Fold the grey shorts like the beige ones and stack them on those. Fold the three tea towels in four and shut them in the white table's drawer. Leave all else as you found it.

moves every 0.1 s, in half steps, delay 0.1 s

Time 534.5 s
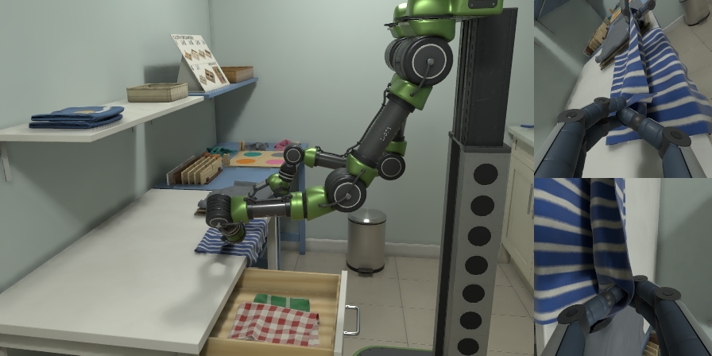C516 R483644659414551496449414498000t500495645i512502647m488504647e608608655 L465646595478538590569571487000t500502641i512495644m488495644e551597546

R534538493 L530532495500502494500
R526530495500504498500 L524526497
R514518498 L516516498
hold
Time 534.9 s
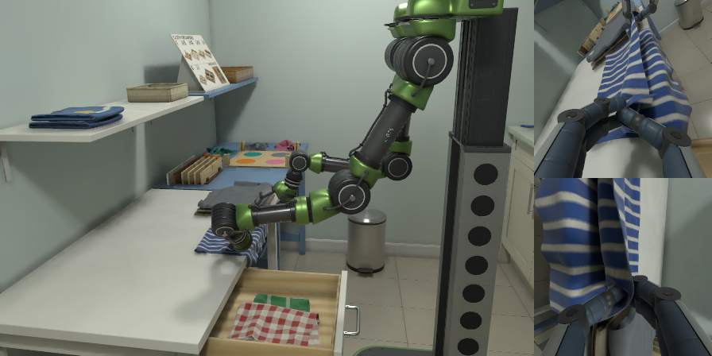C516 R487649658414552498448414499000t500496645i512502647m488504647e613609655 L469651595480538590570570486000t500502641i512495644m488495644e553598546

R504502500
hold
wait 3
R504504500 L504502500502500500500
R508508498500502500500 L508506498502502498500
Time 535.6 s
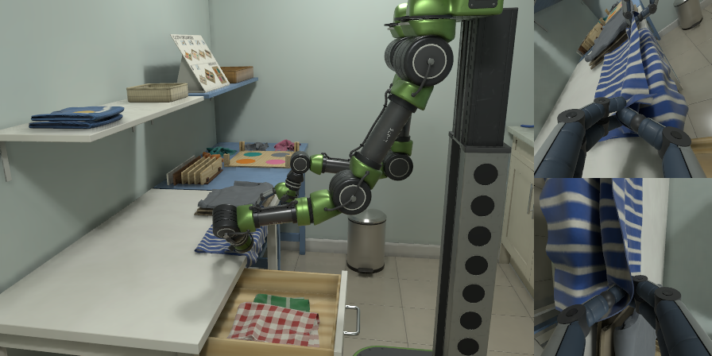C516 R488650658414552498448414499000t500496645i512502647m488504647e613609655 L470651594480539590570570486000t500502641i512495644m488495644e553598546

R514516498 L514512498
R518522495502502498500 L518514495504502496500
R522526495502502498500 L522518495504502496500
R522528495502502498500 L522518495
